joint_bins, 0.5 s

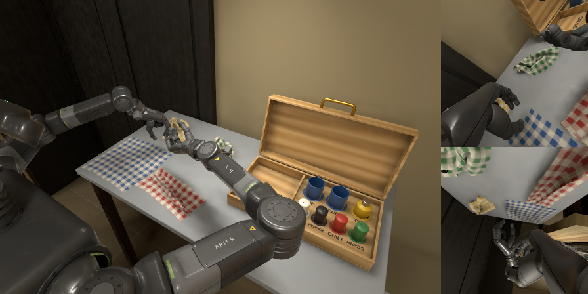R joints 88 31 -94 96 -27 11 -45, 540 97 234, 45 80 41, -20 53 -82, 29, tips 15 25 124, 24 69 125, 6 69 125, -10 40 66, -21 39 60. L joints 78 50 -67 91 72 -66 13, 581 241 118, 0 0 -100, -90 43 0, 30, tips 15 -24 124, 24 -69 126, 6 -70 126, -10 -41 66, -22 -39 59. Torso joints 277. Base. Camera 0 -440 724, 66 43 -62, 54 -84 -1

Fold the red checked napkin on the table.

104 126 158 125 246 67 238 78 128 128 128 128 128 128 128 128 128 128 128 128 128 128 128 128 128 128 128 128 128 128 82 128 128 128 128 128 128 128 128 128 128 128 128 128 128 128 128 128 128 128
